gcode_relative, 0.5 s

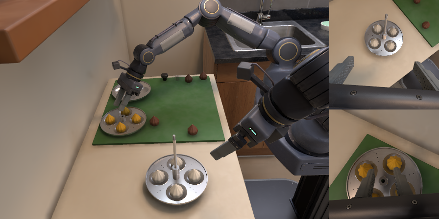R 726 -49 96, 51 34 -79, 56 -83 0, 34. L 382 370 283, 44 -37 -82, -64 -77 0, 110. Base. Camera 496 783 659, 5 -81 -58, -100 -2 -6

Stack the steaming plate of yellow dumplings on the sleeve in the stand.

T1 G91 G1 X-5.6 Y-1.1 Z0.4 A0.4 B-0.7 C4.2 S34.4
T2 G91 G1 X0.0 Y-0.4 Z0.2
